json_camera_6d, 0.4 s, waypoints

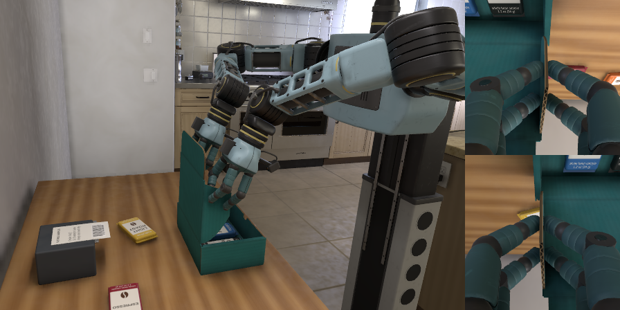R -104 32 958, -47 88 10, 36 29 -89, 0, tips 19 -7 131, 19 7 130, -19 8 131, -19 -7 130. L -28 92 769, -47 88 10, 36 29 -89, 0, tips 19 9 130, 19 -5 130, -19 -9 129, -19 7 128. Base. Camera 484, 5 -96 -29
{"right": {"position": [-0.104, 0.032, 0.958], "rotation": [0.806, 0.382, 0.453, 0.360, 0.290, -0.886], "gripper": 0.000, "thumb": [0.019, -0.007, 0.131], "index": [0.019, 0.007, 0.130], "middle": [-0.019, 0.008, 0.131], "ring": [-0.019, -0.007, 0.130]}, "left": {"position": [-0.028, 0.092, 0.769], "rotation": [0.807, 0.386, 0.448, 0.355, 0.290, -0.889], "gripper": 0.000, "thumb": [0.019, 0.009, 0.130], "index": [0.019, -0.005, 0.130], "middle": [-0.019, -0.009, 0.129], "ring": [-0.019, 0.007, 0.128]}, "base": [0.000, 0.000, 0.000]}

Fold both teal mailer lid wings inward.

{"right": {"position": [-0.075, 0.048, 0.969], "rotation": [0.648, 0.655, 0.388, 0.278, 0.271, -0.922], "gripper": 0.000, "thumb": [0.019, 0.003, 0.127], "index": [0.019, -0.005, 0.125], "middle": [-0.019, -0.003, 0.126], "ring": [-0.019, 0.006, 0.123]}, "left": {"position": [-0.003, 0.106, 0.789], "rotation": [0.589, 0.612, 0.528, 0.432, 0.314, -0.846], "gripper": 0.000, "thumb": [0.019, 0.001, 0.127], "index": [0.019, 0.004, 0.125], "middle": [-0.019, -0.008, 0.129], "ring": [-0.019, 0.000, 0.125]}, "base": [0.000, 0.000, 0.001]}
